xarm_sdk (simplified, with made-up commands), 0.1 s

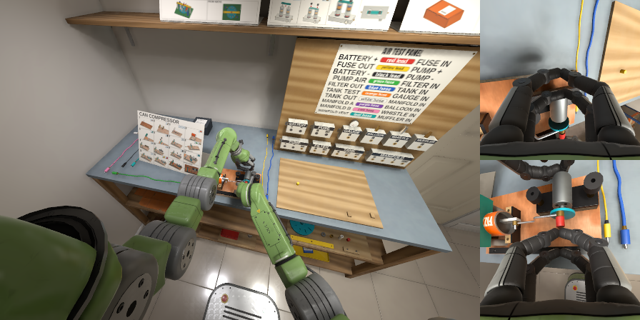R 543 97 67, 55 22 -81, 3 -97 -25, 0, tips 18 -7 143, 18 5 143, -18 6 143, -18 -6 143. L 689 102 69, 17 -41 -90, 0 -91 41, 0, tips 18 5 143, 18 -5 144, -18 0 137, -18 9 143. Base. Camera 111 18 772, 65 15 -74, 23 -97 0
right.set_servo_cartesian([543.2, 97.0, 67.1, -163.0, -32.5, -7.4])
right.set_gripper_position(0)
right.move_thumb(18.5, -7.2, 143.0)
right.move_index(18.4, 5.2, 143.4)
right.move_middle(-18.4, 6.2, 142.7)
right.move_ring(-18.4, -6.0, 142.7)
left.set_servo_cartesian([689.3, 102.3, 69.3, 155.4, -8.9, 4.1])
left.set_gripper_position(0)
left.move_thumb(18.3, 5.5, 142.7)
left.move_index(18.4, -4.7, 143.6)
left.move_middle(-18.4, -0.4, 137.5)
left.move_ring(-18.4, 9.1, 143.1)
base.move(0.0, 0.0, 0.0)

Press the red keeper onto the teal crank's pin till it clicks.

right.set_servo_cartesian([543.1, 97.1, 67.1, -163.1, -32.5, -7.4])
right.set_gripper_position(30)
right.move_thumb(18.5, -11.1, 144.6)
right.move_index(18.4, 9.6, 145.0)
right.move_middle(-18.4, 9.3, 144.4)
right.move_ring(-18.4, -9.3, 144.4)
left.set_servo_cartesian([687.0, 103.8, 66.7, 155.6, -8.8, 3.7])
left.move_thumb(18.3, 9.5, 144.7)
left.move_index(18.4, -7.7, 145.6)
left.move_middle(-18.4, -11.4, 144.5)
left.move_ring(-18.4, 11.1, 146.1)
